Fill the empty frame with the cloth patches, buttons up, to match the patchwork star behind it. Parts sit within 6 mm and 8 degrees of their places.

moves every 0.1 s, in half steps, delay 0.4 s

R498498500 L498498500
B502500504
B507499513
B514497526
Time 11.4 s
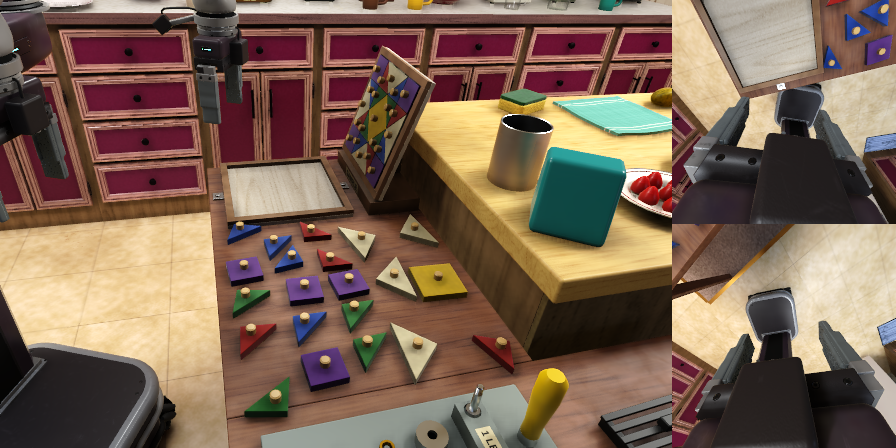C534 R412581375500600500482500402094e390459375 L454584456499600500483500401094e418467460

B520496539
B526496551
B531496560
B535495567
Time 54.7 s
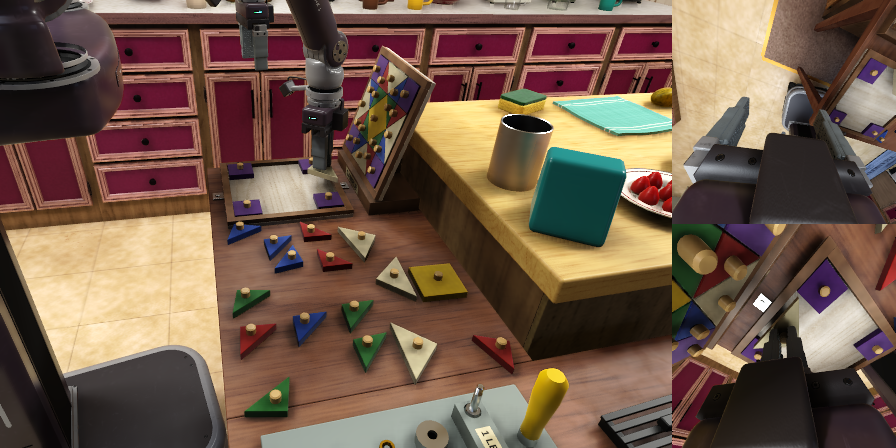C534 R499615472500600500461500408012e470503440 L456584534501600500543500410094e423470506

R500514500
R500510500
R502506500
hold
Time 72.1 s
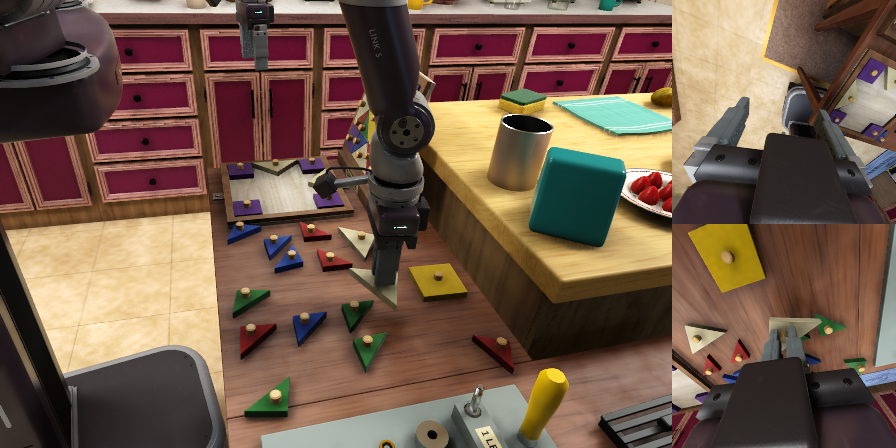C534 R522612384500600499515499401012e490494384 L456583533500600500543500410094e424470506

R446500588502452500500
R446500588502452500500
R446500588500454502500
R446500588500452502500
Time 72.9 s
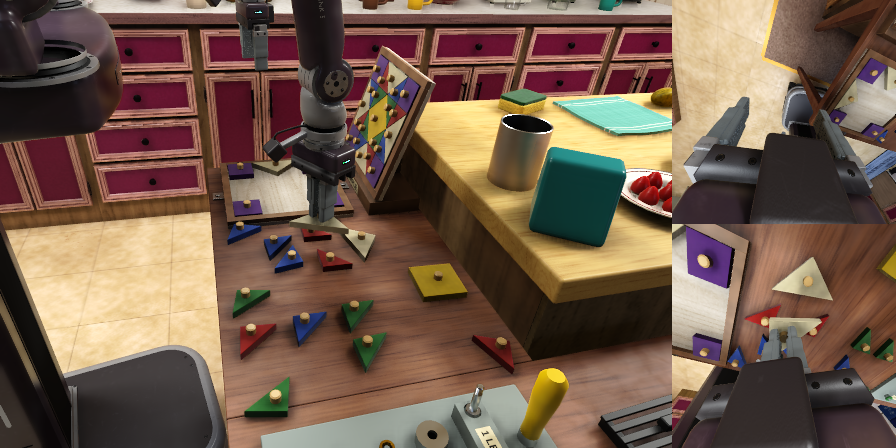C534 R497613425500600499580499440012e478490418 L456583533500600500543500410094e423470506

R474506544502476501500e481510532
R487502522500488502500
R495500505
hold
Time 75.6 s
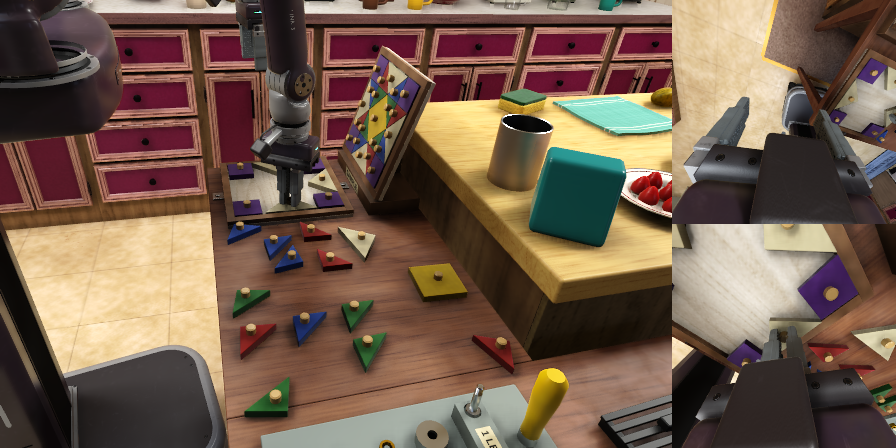C534 R485622446500600500595500470012e472498433 L456584533501600500543500410094e423470506

R497502497502500500506
R500500498
hold
R500484498
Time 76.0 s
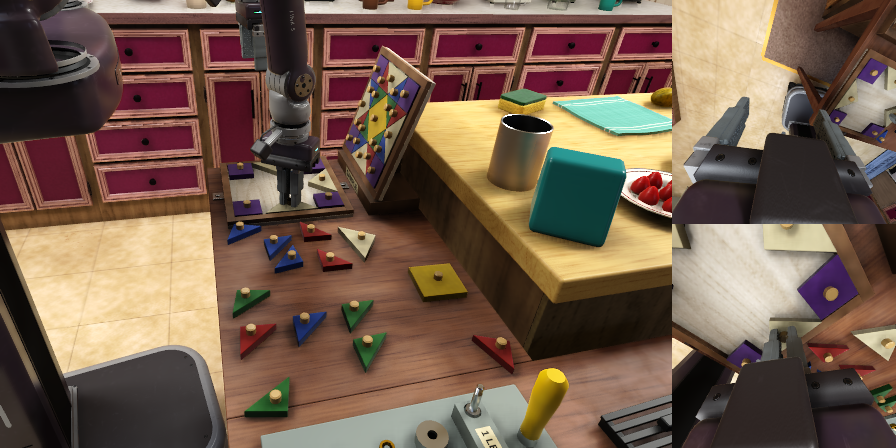C534 R485622446500600500595501470022e472499433 L456584534501600500543500410094e423470506

R500462498
R509456494500506500500
R524470482500516500500
R547486466500526500500
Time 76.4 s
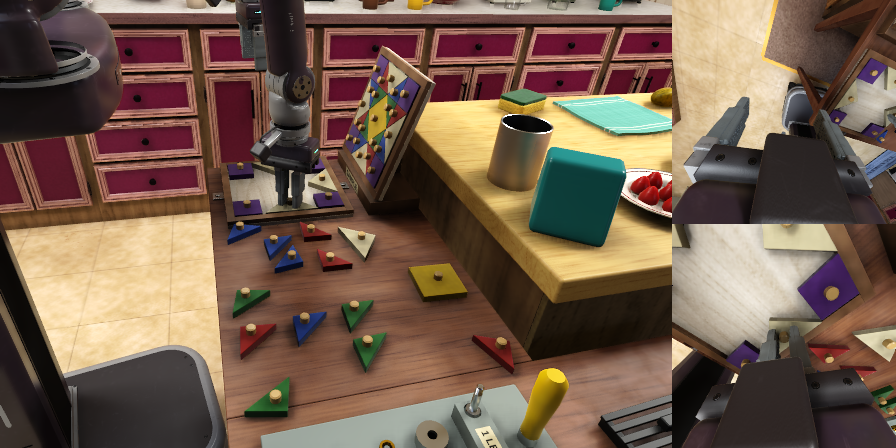C534 R485622446500600501595501470018e472499433 L456584533501600500543500410094e423470506

R567494455500536500500
R576500448498542500508
R579502443498544499500
R577506444500542498500
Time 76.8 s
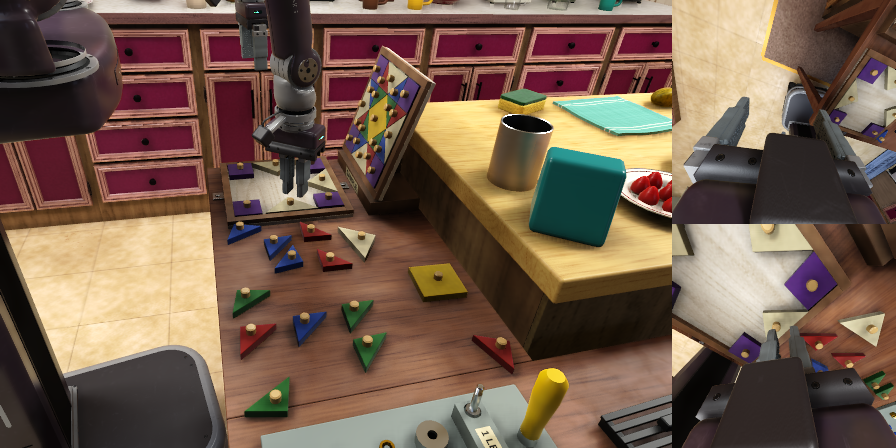C534 R489615443500600501592500462018e472492430 L455584534501600500543500410094e423470506

R573510447500542498500
R561510456500536498500
R545508466500526498500
R528504481500516498500
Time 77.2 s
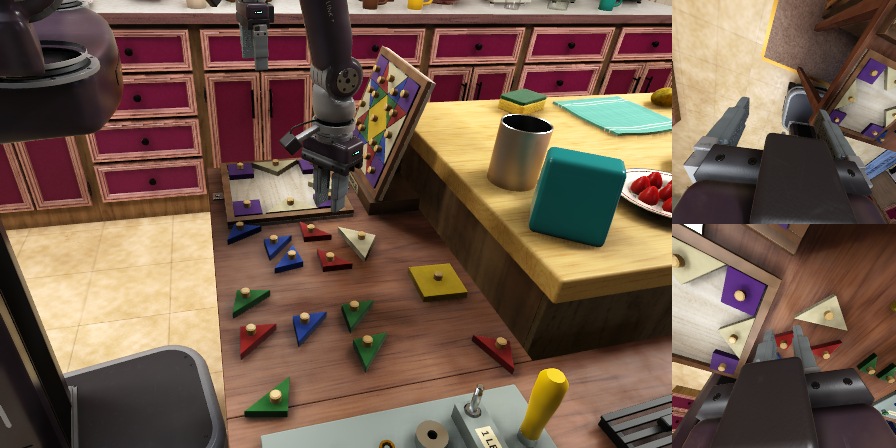C534 R506615432500600500576500435026e481494420 L456584533501600500543500410094e423470506

R510502491
hold
hold
hold
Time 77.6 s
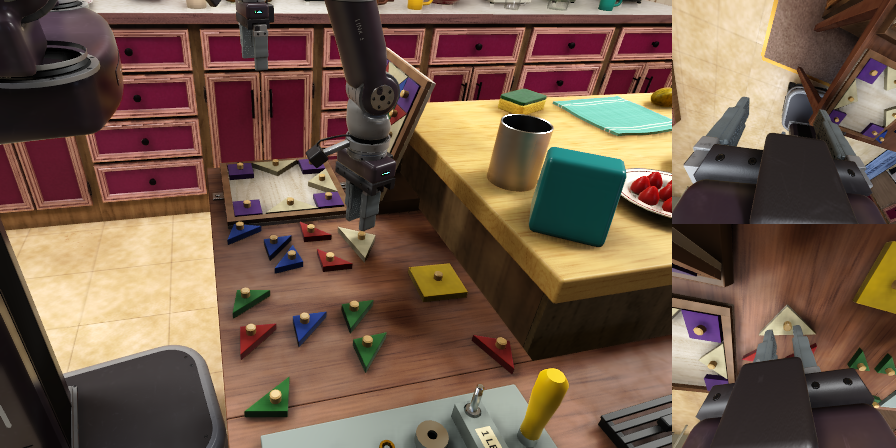C534 R518617423500600500558501419026e487499412 L456583533501600500543500410094e423470506

hold
hold
R498514499
R498530500
R498530500
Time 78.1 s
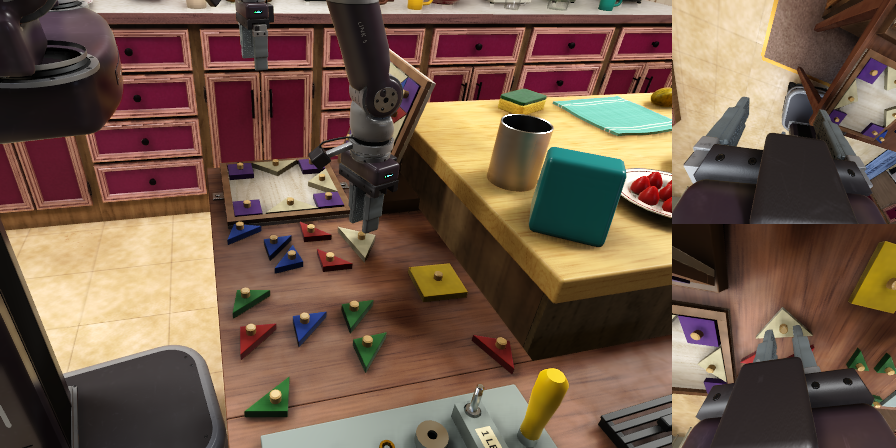C534 R519618423500600500557500418026e488500411 L456583533501600500543500410094e423470506

R500522498
R498510499500500500500
hold
R498498499
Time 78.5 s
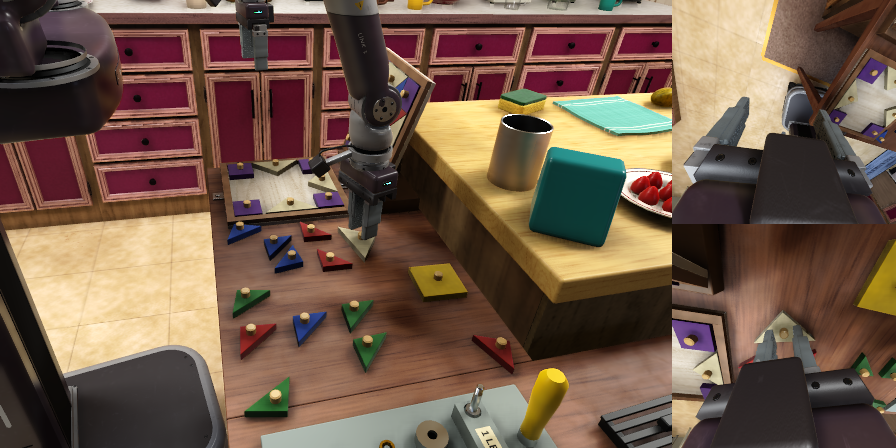C534 R519622423500600500557500418026e489503411 L456583533501600500543500410094e423470506

hold
R500498498500500500474
hold
hold
hold
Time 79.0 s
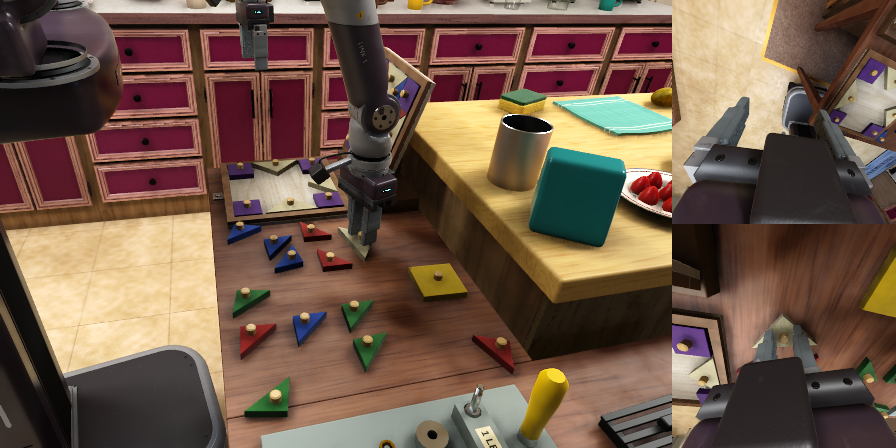C534 R519624423500600500557500418026e489506411 L456583533501600500543500410094e423470506

R498494500
R498474500
R496454501
R480454511500502500500
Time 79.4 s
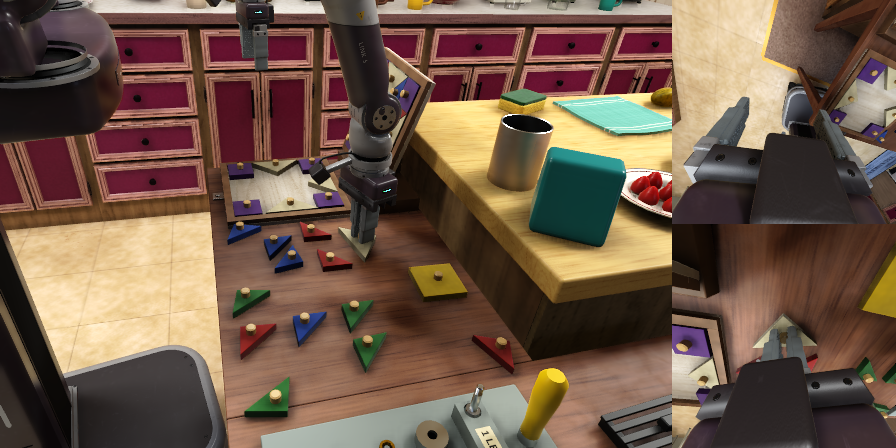C534 R519624423500600500557500418012e489506411 L456584533501600500543500410094e423470506

R459464525500504500500
R438472540500506500500
R420478551500508502500
R409488556500510502500
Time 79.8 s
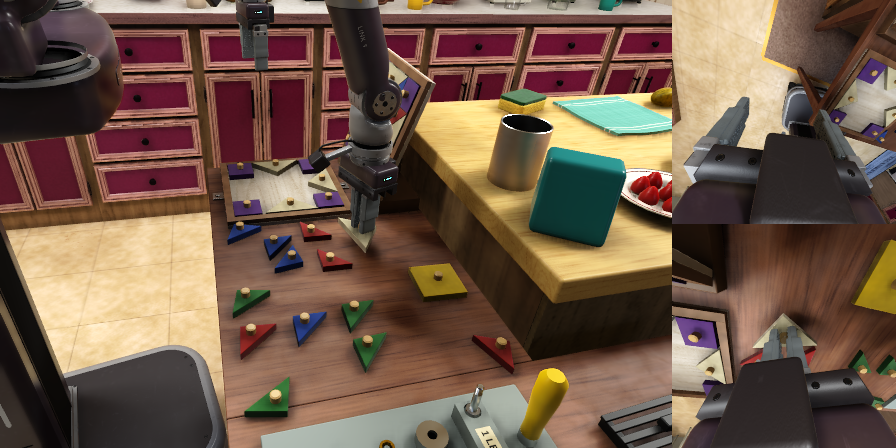C534 R518618424500600500557500418012e488501411 L456584533500600500543500410094e423470506

R407496558500510502500
R407498558502508501500
R407500558502508501500
R407500558500510500500
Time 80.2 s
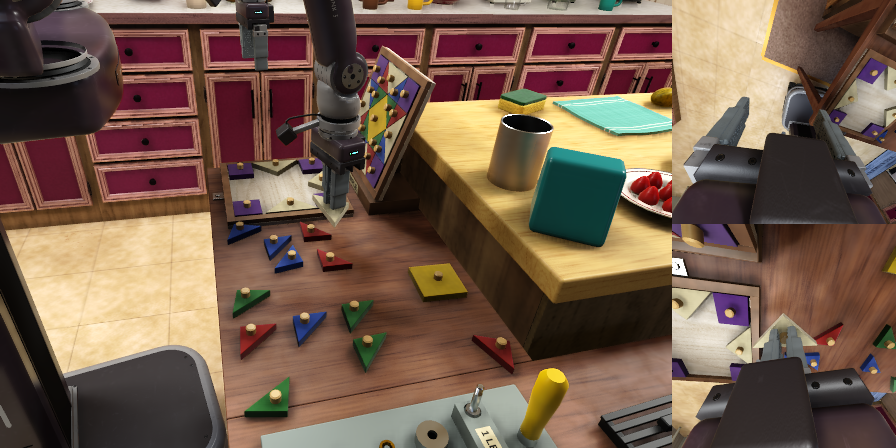C534 R501613435500600500552499414012e479491421 L456584533500600500543500410094e423470506

R407500558500510500500
R409504556502510501500
R416510552502508501500
R432510540500506502500
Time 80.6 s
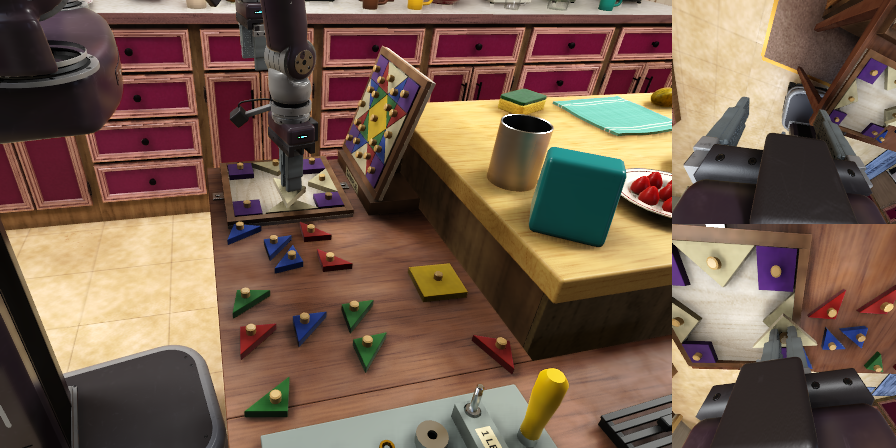C534 R483613446501600500547500412012e470490430 L456584533500600500543500410094e423470506

R453506528500504502500
R477502514
hold
R498500499
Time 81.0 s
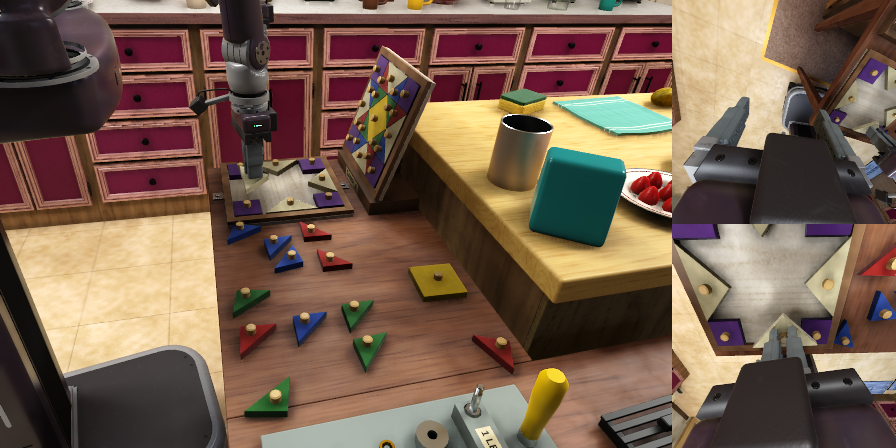C534 R464614458501600500541499409012e456490442 L456584534501600500543500410094e423470506

R500500498
R500500498
hold
hold
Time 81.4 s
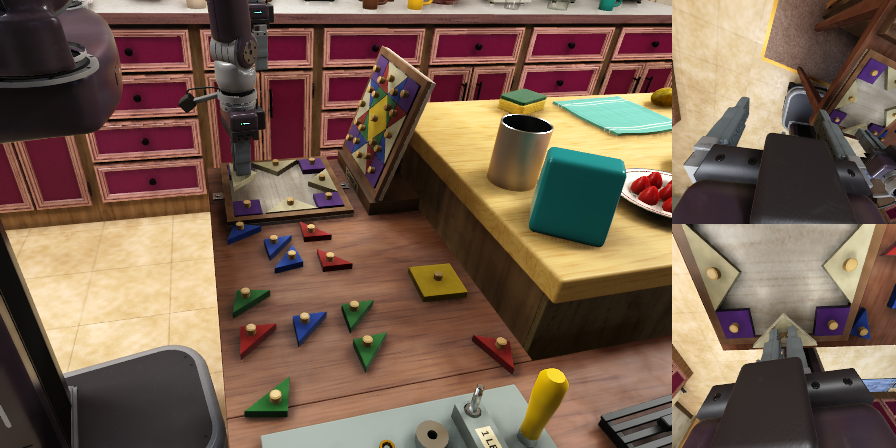C534 R460615461500600500540500408012e452491445 L456584534501600500543500410094e423470506

R500512498500502500500
R498524499500504500500
R498526499
R500522498
R497516497
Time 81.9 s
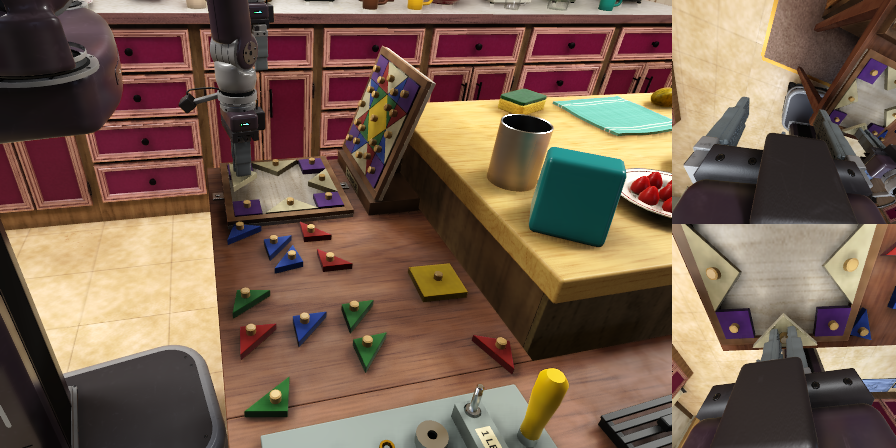C534 R460615461500600500539500408012e452491445 L456584534501600500543500410094e423470506

R495512495
R495506495
R497502497
hold
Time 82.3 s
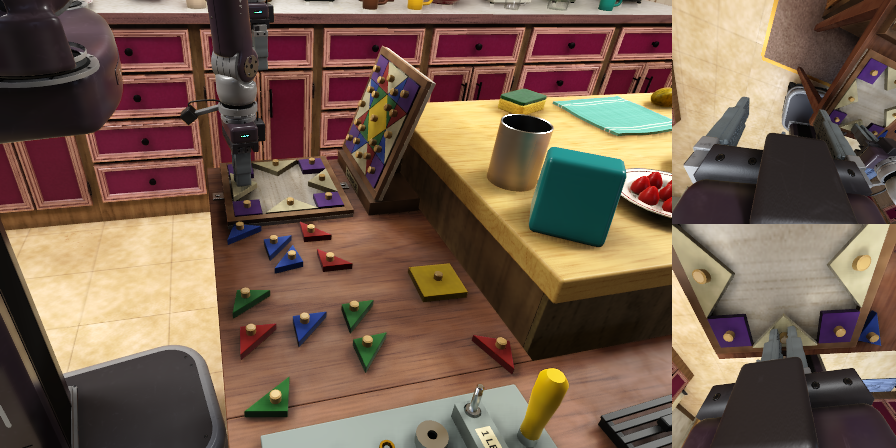C534 R460622461500600500538500407012e452497447 L456584534501600500543500410094e423470506

hold
R499500496500500500510
R499500496500500500506
hold
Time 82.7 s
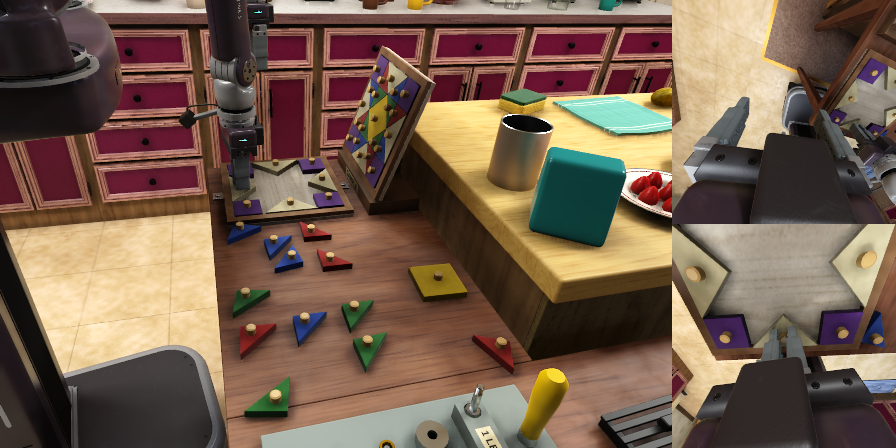C534 R459623461500600500538500408012e452498447 L456584534501600500543500410094e423470506

hold
R500486498
R500462498
R501456487
R506470466500502500500
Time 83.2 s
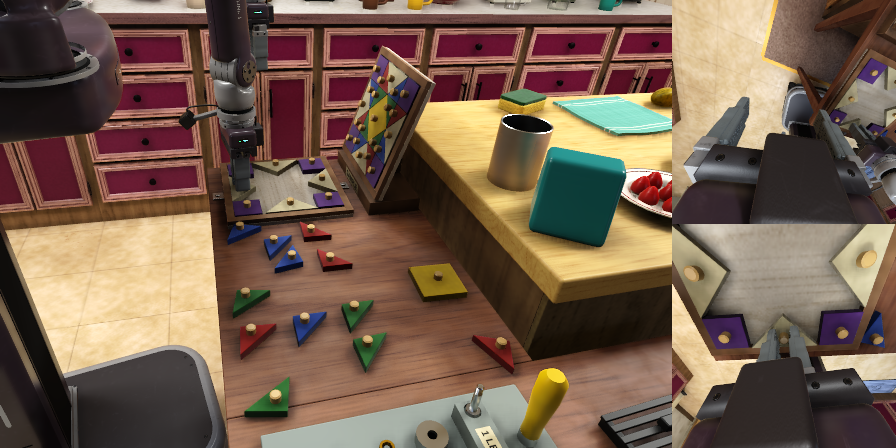C534 R459623460500600500538500408018e452498447 L456584534501600500543500410094e423470506

R512486439
R517494418500502500500
R518496405500504500508e531494441 Le500498500
R519498401500504500500e537496435
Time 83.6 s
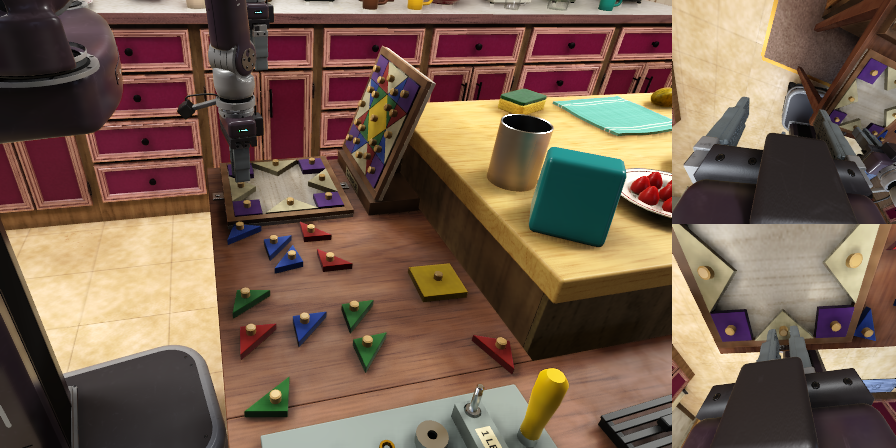C534 R460616459500600500538500408018e453491444 L455584534501600500543500410094e423470506

R518498399500504500500e547498441
R519498401e553498441 Le500502502
R519500401498504500500
R519500401498504499500
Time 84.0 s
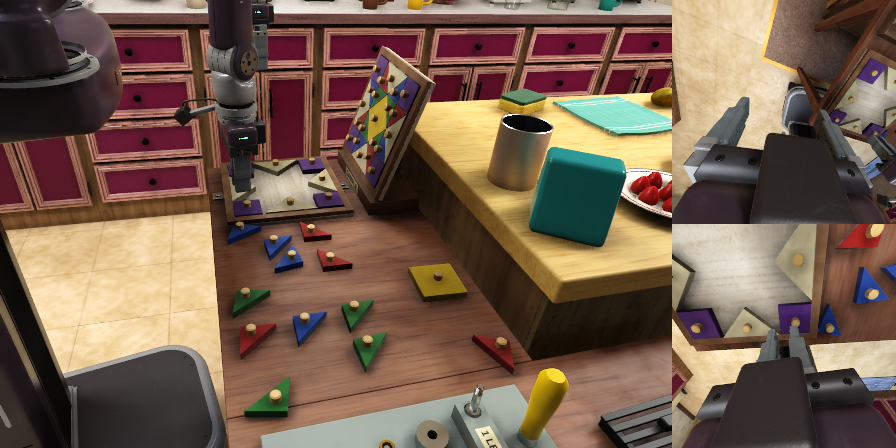C534 R463615443500600500536500407026e458489436 L456584534501600500543500410094e423470506

R519498401498504499500
R518500399498504499500
R521500400500504498500
R521500400498504499500
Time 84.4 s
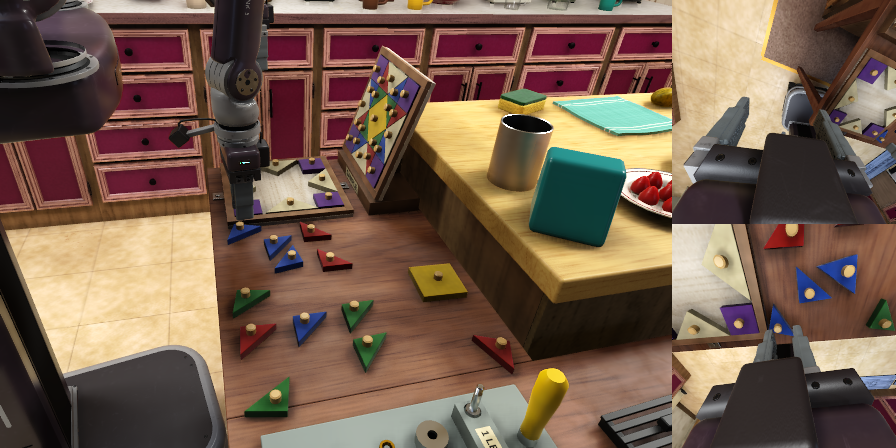C534 R467615421499600501533501406026e469489422 L456584533501600500543500410094e423470506

R519500403498504499500
R519502403498504500500
R520506404498504500500
R518510407498504499500
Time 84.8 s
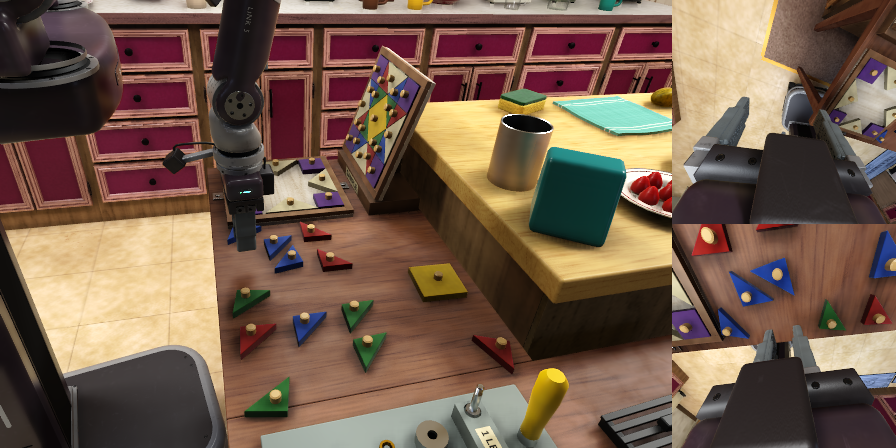C534 R472615399500600501530501405026e479489400 L456584533501600500543500410094e423470506

R517512420
R512510441498502500500
R508506465
R505502486
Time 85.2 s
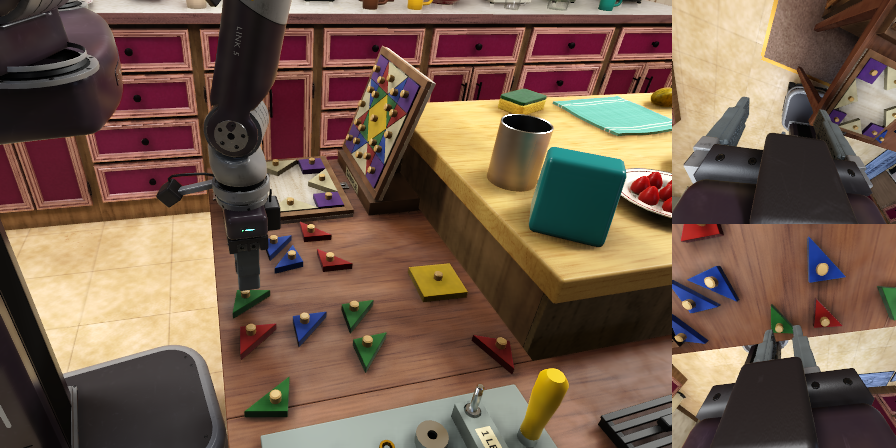C534 R476616378500600501528501404026e481490376 L456583533501600500543500410094e423470506

R501500498498500499500
hold
hold
hold
